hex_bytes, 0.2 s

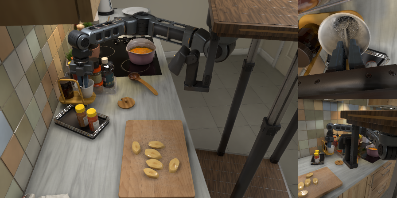R -305 590 850, -8 99 -6, 100 8 3, 13. Camera 1604, 0 62 79, 100 0 0

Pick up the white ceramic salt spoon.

801800808800800800FFA
